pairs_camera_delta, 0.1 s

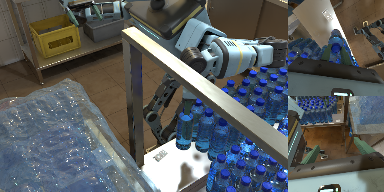R -242 -328 1283, 50 86 -11, -75 36 -55, 110. L 158 45 1080, 0 76 65, 12 -65 75, 29. Camera 949, -1 -76 -65

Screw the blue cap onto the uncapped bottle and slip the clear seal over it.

R: position x=+0 y=+2 z=-2 rotation rx=+0.2 ry=+0.0 rz=+0.0 | L: position x=+0 y=+14 z=+9 rotation rx=+0.6 ry=+3.4 rz=+2.3 grip=-29
